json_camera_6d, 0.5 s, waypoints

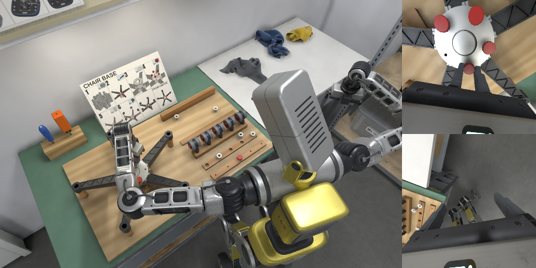R 582 -107 1137, 0 58 81, 96 23 -17, 110. L -291 109 1154, 1 58 81, -91 -33 24, 24. Base. Camera 1124, -1 -58 -81
{"right": {"position": [0.582, -0.107, 1.137], "rotation": [0.290, -0.779, 0.556, 0.957, 0.233, -0.173], "gripper": 0.110}, "left": {"position": [-0.291, 0.109, 1.154], "rotation": [-0.404, 0.746, -0.529, -0.915, -0.325, 0.240], "gripper": 0.024}, "base": [0.000, 0.000, 0.000]}

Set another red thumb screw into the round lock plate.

{"right": {"position": [0.582, -0.107, 1.137], "rotation": [0.290, -0.779, 0.556, 0.957, 0.233, -0.173], "gripper": 0.110}, "left": {"position": [-0.291, 0.111, 1.156], "rotation": [-0.404, 0.746, -0.529, -0.915, -0.325, 0.241], "gripper": 0.014}, "base": [0.000, 0.000, 0.000]}
